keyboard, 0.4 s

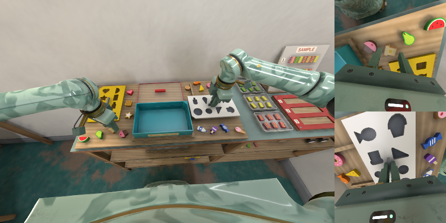R 223 428 336, 0 100 0, 7 0 -100, 7. L -245 438 217, 0 100 -1, -91 0 41, 46. Base. Camera 488, 0 83 56, 100 0 0

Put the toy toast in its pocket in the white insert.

R> a30 r63 s9 q22 x6 L> f14
